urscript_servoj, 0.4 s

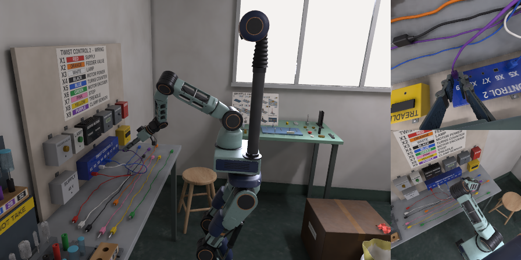R joints -14 57 -45 114 -42 -52 52, 646 -172 93, 77 -1 -64, 2 100 0, 15. Torso joints 381. Base. Camera 44 1430 744, 11 -95 -30, -99 -12 2
servoj([-0.2366, 0.9951, -0.7797, 1.9934, -0.7365, -0.9030, 0.9118])
rq_move(228)
set_torso([0.381])
set_base([0.000, 0.000, 0.0000])

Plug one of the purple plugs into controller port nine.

servoj([-0.2229, 1.0067, -0.7613, 1.9224, -0.7560, -0.8555, 0.9492])
rq_move(255)
